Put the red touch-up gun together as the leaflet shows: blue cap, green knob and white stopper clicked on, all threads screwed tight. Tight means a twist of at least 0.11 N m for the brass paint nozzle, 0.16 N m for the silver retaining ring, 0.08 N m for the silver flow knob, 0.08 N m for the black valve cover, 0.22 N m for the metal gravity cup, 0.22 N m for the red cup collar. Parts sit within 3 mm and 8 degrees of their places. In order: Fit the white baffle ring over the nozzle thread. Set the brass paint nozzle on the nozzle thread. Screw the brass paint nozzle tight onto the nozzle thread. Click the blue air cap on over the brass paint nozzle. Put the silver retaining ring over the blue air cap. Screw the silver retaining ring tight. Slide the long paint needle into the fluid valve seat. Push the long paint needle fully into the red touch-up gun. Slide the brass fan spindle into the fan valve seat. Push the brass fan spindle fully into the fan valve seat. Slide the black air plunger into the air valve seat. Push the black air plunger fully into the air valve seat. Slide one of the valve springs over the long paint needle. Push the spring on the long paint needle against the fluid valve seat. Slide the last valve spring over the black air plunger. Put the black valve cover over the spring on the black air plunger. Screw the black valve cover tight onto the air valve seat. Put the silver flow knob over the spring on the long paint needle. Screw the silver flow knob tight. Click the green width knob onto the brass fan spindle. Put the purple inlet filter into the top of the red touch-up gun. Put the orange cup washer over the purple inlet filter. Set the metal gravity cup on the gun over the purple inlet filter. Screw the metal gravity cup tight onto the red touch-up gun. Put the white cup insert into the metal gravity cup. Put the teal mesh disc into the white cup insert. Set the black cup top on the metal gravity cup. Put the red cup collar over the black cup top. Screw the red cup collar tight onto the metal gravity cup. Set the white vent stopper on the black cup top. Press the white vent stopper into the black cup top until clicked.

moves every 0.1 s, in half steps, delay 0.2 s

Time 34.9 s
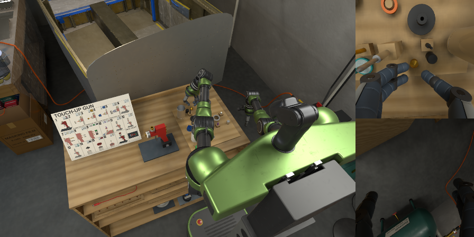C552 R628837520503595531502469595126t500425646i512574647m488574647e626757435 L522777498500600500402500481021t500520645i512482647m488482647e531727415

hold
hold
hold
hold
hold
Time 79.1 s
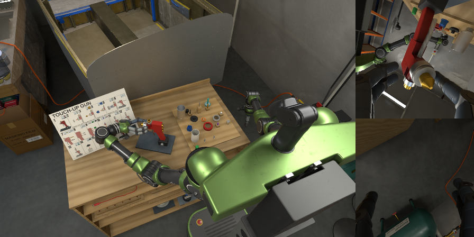C552 R628837520503595531502469595126t500425646i512574647m488574647e626757435 L454748433600500506494531595057t500538646i512464647m488464647e470757365

L498498481500494500500
L498498481500494500500t500495500
L497498479500492500500
L496498477500492500500t500491499
L496498476500492500500t500488499
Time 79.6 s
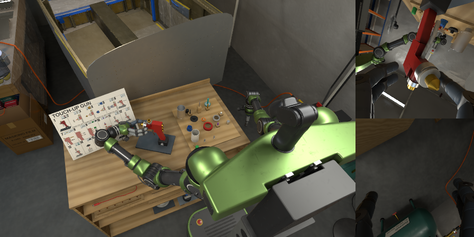C552 R628837520503595531502469595126t500425646i512574647m488574647e626757435 L454748431599500510490531595064t500545646i512464647m488464647e472760362

L495498474500494500500t500486498
L495500474500494500500t500484498
L496500476500494500500t500483498
L496500476500492500500t500483498
L496500477499492498500t500484498
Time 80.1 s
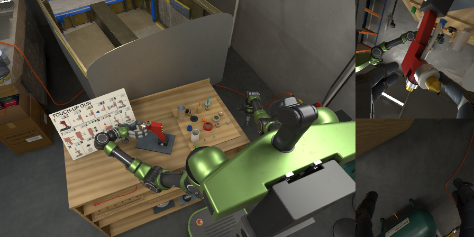C552 R628837520503595531502469595126t500425646i512574647m488574647e626757435 L454748428599500515486530594060t500542646i512464647m488464647e473762359

L496500477499492498500
L498500477499492498500t500487498
L498500477498492501500
L498500475
L498500477498494501500
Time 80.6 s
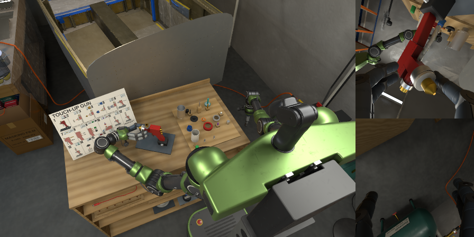C552 R628837520503595531502469595126t500425646i512574647m488574647e626757435 L453748425598499520481530593054t500536645i512464647m488464647e475765356

L498500477500494500500
L501500478500492500500t500491498
L500500476500492500500
L500500476t500493499
L501500478500494500500
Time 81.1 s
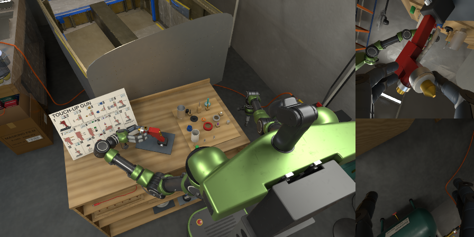C552 R628837520503595531502469595126t500425646i512574647m488574647e626757435 L453748422597500525476530592053t500534645i512464647m488464647e477767353

L501500482t500495499
hold
hold
Lt500495500
Lt500495500
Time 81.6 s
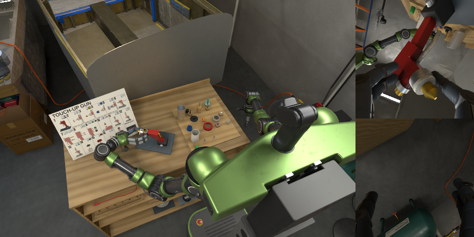C552 R628837520503595531502469595126t500425646i512574647m488574647e626757435 L453748420596500527474530592054t500535645i512464647m488464647e478768352

Lt500495500
Lt500494499
hold
L501498497497500499500
L499498503497502499500
L499498507498504501500
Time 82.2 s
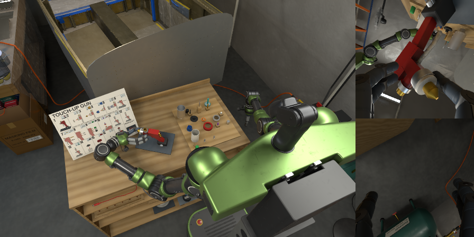C552 R628837520503595531502469595126t500425646i512574647m488574647e626757435 L453748420596500527474530592057t500538646i512464647m488464647e478768352

L497498508500506500500
L498498510500506500500
L497498508500506500500
L497498508500506500500
L497496508500506500500t500492499
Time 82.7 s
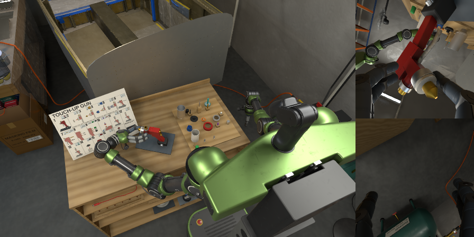C552 R628837520503595531502469595126t500425646i512574647m488574647e626757435 L454748423597500523478531593057t500538646i512464647m488464647e476766354

L497496508500506500500
L497496508501506502500
L497496508
L498496510503504501500
L498494510502504499500
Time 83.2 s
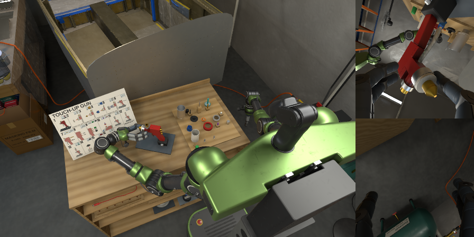C552 R628837520503595531502469595126t500425646i512574647m488574647e626757435 L454748426598500518483531594057t500538646i512464647m488464647e474764357

L498494510502506499500t500491499
L497494508501506502500t500490498
L499494507501506502500
L499494507501506502500
L501494508503506501500
